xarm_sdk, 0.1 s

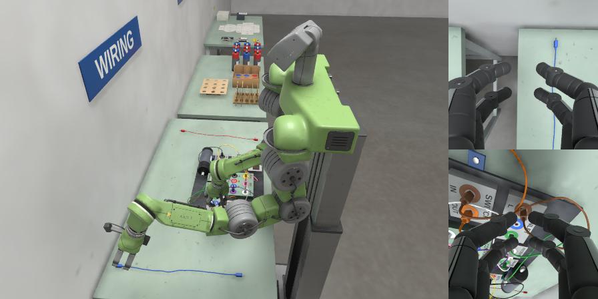R 318 -72 906, 13 -27 -95, 92 38 1, 12, tips 18 -14 147, 18 14 147, -18 15 147, -18 -15 147. L 569 336 1042, 41 0 -91, 0 -100 0, 30, tips 18 23 147, 18 -23 147, -18 -23 147, -18 23 146. Base. Camera 195 925 1925, 7 -80 -59, -100 -8 0
right.set_servo_cartesian([318.5, -71.9, 905.5, 179.3, 17.5, 112.4])
right.set_gripper_position(83)
right.move_thumb(18.4, -14.3, 146.5)
right.move_index(18.4, 14.0, 146.8)
right.move_middle(-18.4, 14.9, 146.6)
right.move_ring(-18.4, -14.7, 146.9)
left.set_servo_cartesian([569.2, 335.8, 1041.9, -179.8, -23.9, -0.3])
left.set_gripper_position(200)
left.move_thumb(18.4, 22.8, 146.9)
left.move_index(18.4, -22.8, 146.6)
left.move_middle(-18.4, -22.8, 146.6)
left.move_ring(-18.4, 22.9, 146.3)
base.move(0.0, 0.0, 0.0)

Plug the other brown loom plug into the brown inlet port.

right.set_servo_cartesian([319.0, -71.8, 920.7, 180.3, 10.9, 111.1])
right.set_gripper_position(124)
right.move_thumb(18.4, -17.8, 146.5)
right.move_index(18.4, 17.5, 146.8)
right.move_middle(-18.4, 17.4, 146.7)
right.move_ring(-18.4, -17.2, 147.0)
left.set_servo_cartesian([569.0, 335.8, 1041.9, -179.8, -24.0, -0.3])
left.set_gripper_position(201)
left.move_index(18.4, -22.9, 146.5)
left.move_middle(-18.4, -22.9, 146.5)
left.move_ring(-18.4, 23.0, 146.2)
